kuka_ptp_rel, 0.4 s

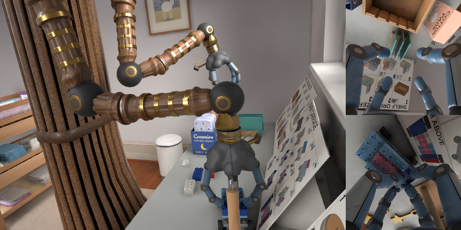R joints 13 8 -13 88 2 -94 76, 631 -259 92, 0 0 -100, 23 -97 0, 14, tips 0 -16 177, 33 0 177, 0 18 177, -35 -1 177. L joints 93 -23 -55 131 -12 -97 -72, 498 419 266, 28 14 -95, -88 42 -20, 80, tips 0 50 179, 50 0 179, 0 -50 179, -50 0 179. Torso joints 574. Camera 752 -834 526, -40 87 -29, 92 38 -13

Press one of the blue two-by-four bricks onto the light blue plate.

R: PTP_REL {A1 -0.02, A2 0.01, A3 0.09, A4 0.37, A5 -0.01, A6 -0.43, A7 -0.06}
R: GRIP(0.4)
L: PTP_REL {A1 0.10, A2 0.14, A3 -0.23, A4 -0.10, A5 -0.01, A6 -0.08, A7 0.16}
L: GRIP(79.7)
